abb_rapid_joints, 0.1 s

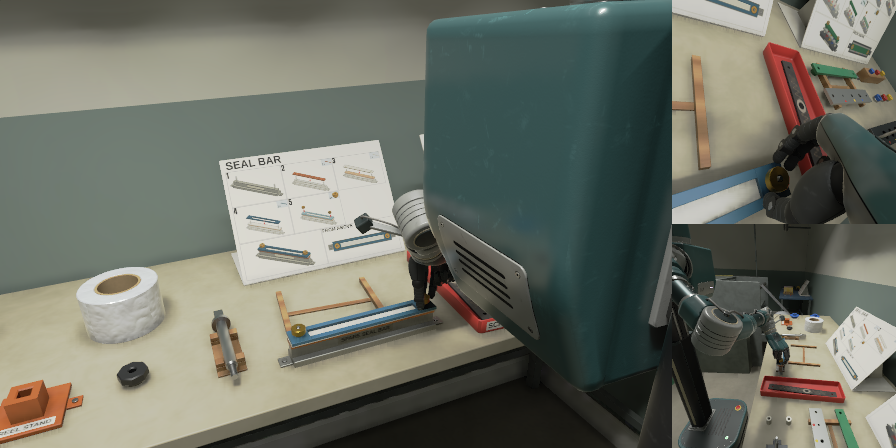R joints 61 33 -94 112 29 -102 125, 466 -83 64, 0 2 -100, 73 -69 -1, 31, tips 15 24 124, 24 70 126, 7 70 125, -10 40 64, -21 38 58. Torso joints 764. Camera -214 289 526, 89 -27 -37, -31 -95 -5
MoveAbsJ [60.7,32.9,-93.9,111.9,29.4,-102.4,124.6], vmax, fine, tool0;
g_MoveTo 31.2;
Set_thumb [15.5,23.8,124.1];
Set_index [24.0,69.9,125.7];
Set_middle [6.6,69.9,125.5];
Set_ring [-10.1,40.2,63.8];
Set_little [-21.3,38.3,57.9];
Set_torso [764.1];

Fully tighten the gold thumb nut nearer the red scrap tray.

MoveAbsJ [64.7,40.1,-100.1,117.2,24.0,-85.0,107.4], vmax, fine, tool0;
g_MoveTo 31.3;
Set_thumb [15.3,23.2,124.2];
Set_middle [6.6,69.8,125.5];
Set_ring [-10.1,40.2,65.8];
Set_little [-20.9,38.3,58.0];
